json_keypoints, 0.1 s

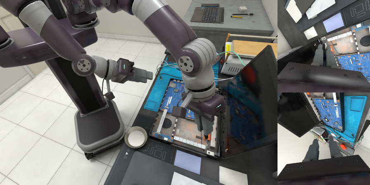R 433 326 935, 14 86 -49, -60 -32 -73, 32. L 677 401 894, 33 11 -94, -93 -16 -34, 11. Camera 811 177 1291, -66 19 -73, 38 92 -10
{"right": {"points": [416.0, 223.2, 994.3, 448.6, 334.6, 954.2, 417.3, 318.0, 916.3]}, "left": {"points": [637.4, 387.9, 1007.0, 662.6, 398.4, 889.1, 691.5, 403.3, 899.8]}}

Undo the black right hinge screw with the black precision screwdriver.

{"right": {"points": [416.0, 223.1, 994.3, 448.6, 334.5, 954.3, 417.3, 317.9, 916.3]}, "left": {"points": [637.0, 386.6, 1007.1, 667.3, 403.0, 891.7, 685.6, 397.3, 897.5]}}
